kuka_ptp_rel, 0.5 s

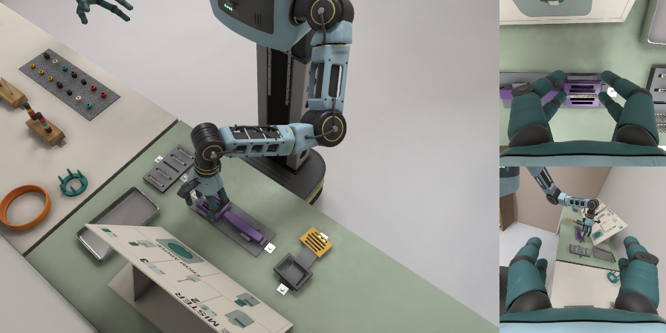R joints 34 117 -60 113 11 77 126, 340 -314 1145, 21 97 -15, 89 -12 43, 112, tips 19 -66 131, 19 66 131, -19 66 131, -19 -66 131. L joints 38 28 -34 94 37 -100 122, 547 204 919, 22 0 -98, 0 -100 0, 50, tips 19 33 131, 19 -33 131, -19 -33 131, -19 33 131. Torso joints 739. Base. Camera 891 668 1920, -42 -37 -83, -63 78 -3

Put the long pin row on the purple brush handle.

L: PTP_REL {A1 -1.48, A2 0.40, A3 1.53, A4 0.27, A5 1.52, A6 1.48, A7 -0.49}
L: GRIP(49.2)
